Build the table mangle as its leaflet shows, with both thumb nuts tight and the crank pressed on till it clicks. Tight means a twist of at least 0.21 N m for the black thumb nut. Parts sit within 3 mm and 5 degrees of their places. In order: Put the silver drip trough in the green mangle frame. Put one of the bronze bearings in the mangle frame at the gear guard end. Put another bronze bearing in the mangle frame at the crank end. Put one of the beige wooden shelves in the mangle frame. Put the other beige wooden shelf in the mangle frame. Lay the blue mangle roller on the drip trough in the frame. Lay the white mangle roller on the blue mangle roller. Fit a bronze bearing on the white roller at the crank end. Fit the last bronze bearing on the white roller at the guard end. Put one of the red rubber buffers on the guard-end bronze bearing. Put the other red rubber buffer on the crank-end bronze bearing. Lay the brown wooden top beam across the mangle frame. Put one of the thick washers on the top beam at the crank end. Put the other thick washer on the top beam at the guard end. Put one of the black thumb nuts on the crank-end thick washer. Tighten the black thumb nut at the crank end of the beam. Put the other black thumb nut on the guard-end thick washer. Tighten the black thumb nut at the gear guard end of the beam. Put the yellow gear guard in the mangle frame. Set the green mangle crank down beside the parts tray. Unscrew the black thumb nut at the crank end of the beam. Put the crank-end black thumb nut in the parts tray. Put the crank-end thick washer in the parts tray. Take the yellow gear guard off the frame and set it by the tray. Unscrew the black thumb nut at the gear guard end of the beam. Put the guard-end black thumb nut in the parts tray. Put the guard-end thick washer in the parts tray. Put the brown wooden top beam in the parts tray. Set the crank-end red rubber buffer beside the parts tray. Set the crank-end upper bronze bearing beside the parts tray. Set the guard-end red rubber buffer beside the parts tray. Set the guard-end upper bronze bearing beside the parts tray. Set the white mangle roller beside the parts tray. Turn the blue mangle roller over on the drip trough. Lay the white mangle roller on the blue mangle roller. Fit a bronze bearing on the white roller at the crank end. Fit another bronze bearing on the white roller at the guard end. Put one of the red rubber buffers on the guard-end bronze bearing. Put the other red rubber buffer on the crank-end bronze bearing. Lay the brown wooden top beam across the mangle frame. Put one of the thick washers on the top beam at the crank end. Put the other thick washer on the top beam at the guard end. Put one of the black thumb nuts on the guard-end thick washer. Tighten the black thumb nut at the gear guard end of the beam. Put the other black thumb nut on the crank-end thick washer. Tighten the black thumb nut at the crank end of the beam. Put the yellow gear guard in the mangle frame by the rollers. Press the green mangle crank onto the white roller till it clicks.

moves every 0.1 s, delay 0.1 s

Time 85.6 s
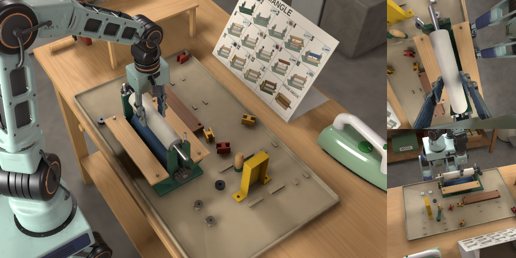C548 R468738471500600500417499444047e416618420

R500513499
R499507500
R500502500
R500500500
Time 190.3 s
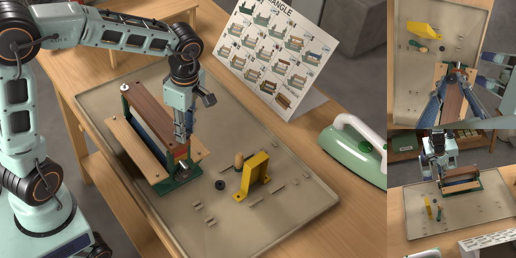C548 R492722446499600499433499425028e420617410

R499500501500555499500
R500500501500555499500
R500500501500555500500
R500500501501554500500
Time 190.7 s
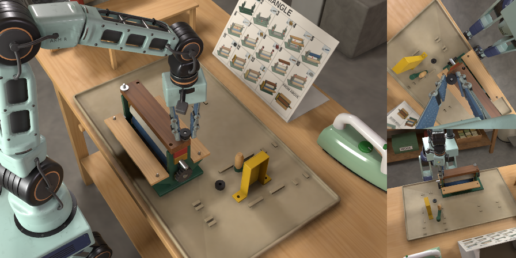C548 R492722446499600499400499498028e420617411

R500500501501555499500
R500500501500551499500
R500500501500532500500
R500500501500512500500
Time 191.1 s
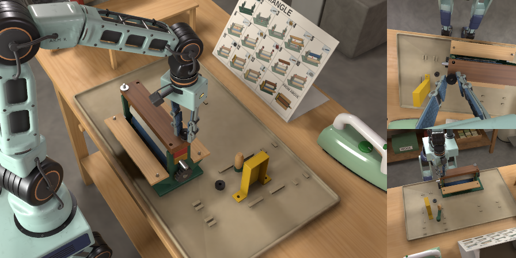C548 R491722446499600499428500569028e420617411

hold
hold
R500500501500494500515
R500500501500485500506
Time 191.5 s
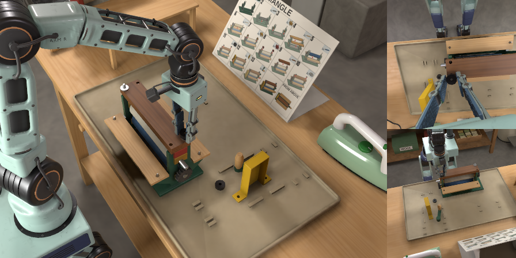C548 R491722446499600499429500570028e420617411

R500500501500469500500
R501499499500455500500
R500499499500449500500
R500500500500447500500
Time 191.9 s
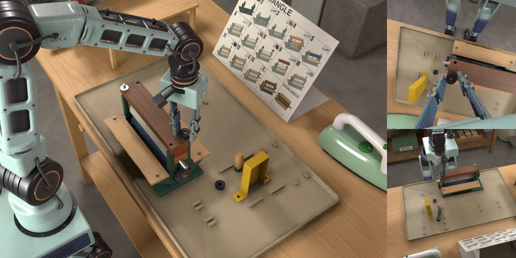C548 R491722447499600499401499516035e420617410

R500501500500448500500
R500500500500447500500
R500500500500447500500
R500500500500447500500
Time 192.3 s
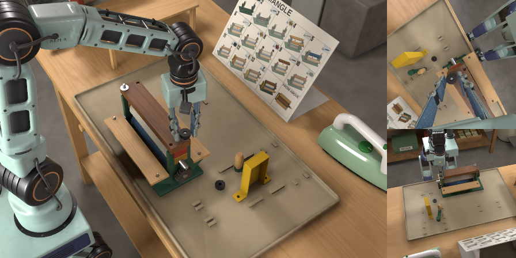C548 R491722447500600499414499449035e420617410

R500500500500448500500
R500500500500447501500
R500500500500447501500
R501500500500448500500
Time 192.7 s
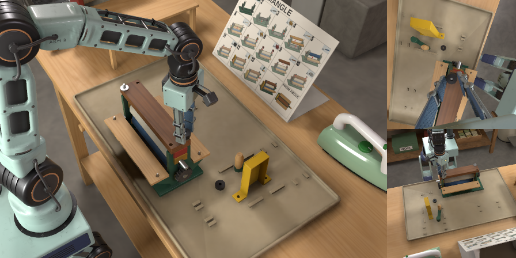C548 R491722447499600499475499403035e420617410

R500500500500447500500
R499500500500447500500
R500500500500448500500
R500500500500447500500
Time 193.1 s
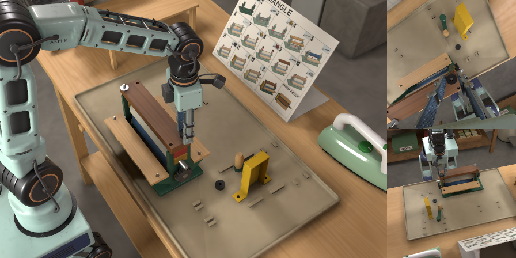C548 R491722447499600500551500414035e420617409

R500500500500447500500
R500500500500448500500
R500500500500448500500
R500500500500448500500
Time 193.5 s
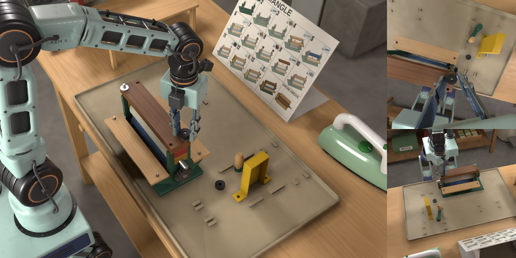C548 R491722447499600500597501475035e420617409

R500500500500447500500
R500500500499448500500
R500500500500448500500
R500500500500447500500
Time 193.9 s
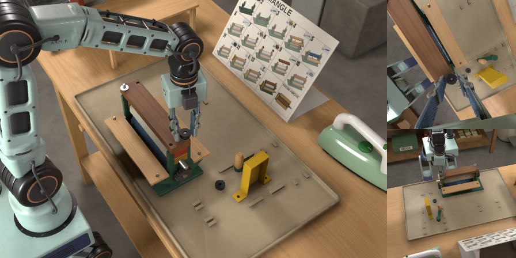C548 R491722447499600499580501560035e420617409

R500500500500447500500
R500500500500451500482
R500500500500470500500
R500500500500493500500
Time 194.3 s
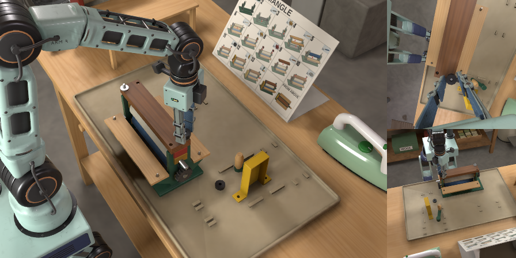C548 R491722447499600499529501596030e420617409

R501500500500519500500
R501500500500540500500
R500500500500550499500
R500500500500552499500
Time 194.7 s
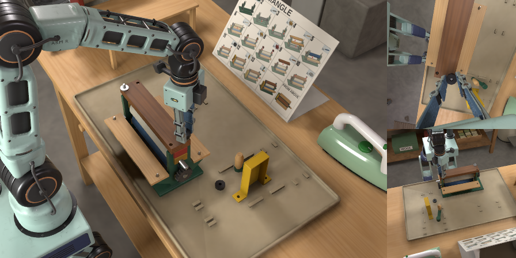C548 R491722447499600499568501573027e421617409

R500500500500552500500
R500500500500551500500
R500500500500551500500
R500500500500551499500
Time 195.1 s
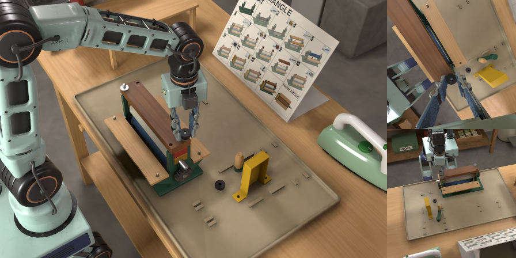C548 R492722447499600499599501514026e421617409

R500500500500551499500
R500500500500551499500
R500500500500551499500
R500500500500551499500
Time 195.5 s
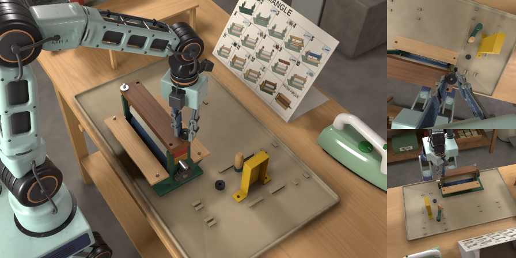C548 R492722447499600499575500434026e421617409

R500500500500551499500
R500500500500552499500
R500500500500552499500
R499500501500551499500
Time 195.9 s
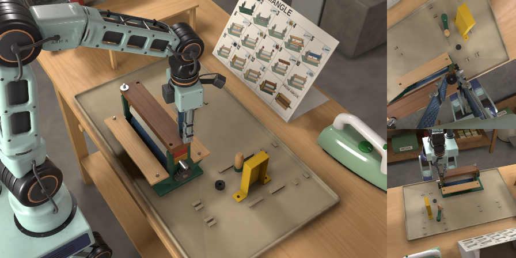C548 R492722446499600500518500402026e420617409

R499500501500551499500
R500500501500552500500e498500504
R500500501500551500500
R500500501500549500500
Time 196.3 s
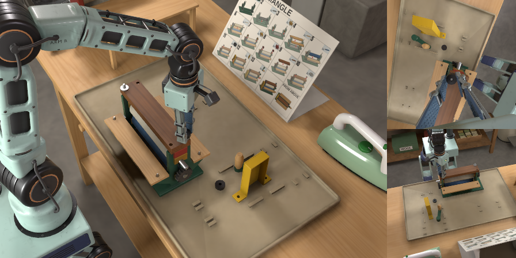C548 R492722446500600499444499417026e420617410

R500500501500540500500
R500500501500529500500
R500500501500524500500
R500500501500522500500
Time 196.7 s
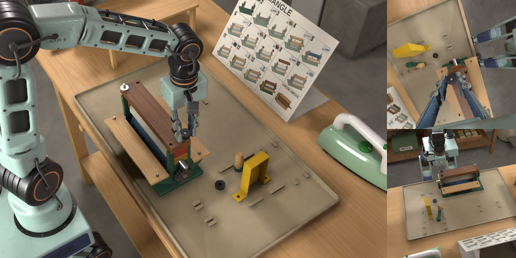C548 R492722446500600499409499458026e420617410

R500500501500514500500
hold
hold
R500500501500508500500
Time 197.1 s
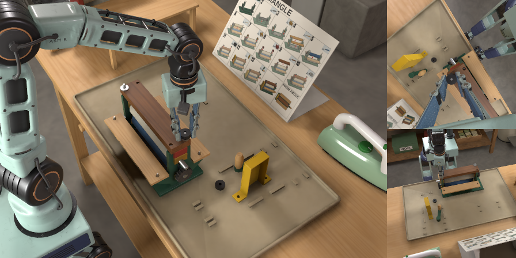C548 R492722446499600499404499473026e420617410

R500500501500516500500
R500500501500519500500
R500500501500518500500
R500500501500511500500
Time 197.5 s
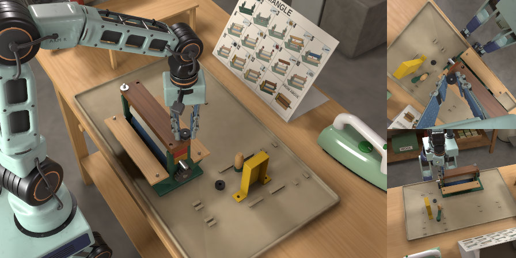C548 R492722446499600499400499495026e420617410

hold
hold
R500500501500501500515
hold
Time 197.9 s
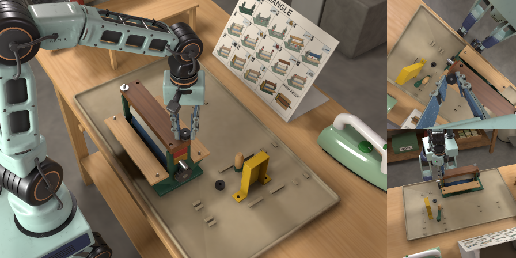C548 R492722446499600499400499501026e420617410

hold
hold
R500498499
R500490499500499500500
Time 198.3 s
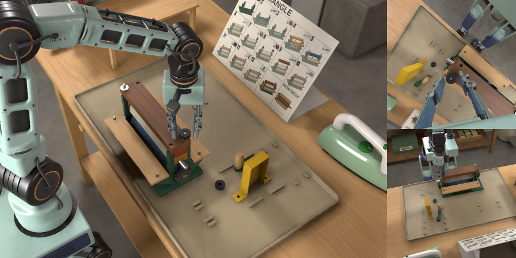C548 R491722447499600499400499501042e420617410

R501480499500497500500
R508469498500492500500
R517466495500486500503
R529486491500483500500
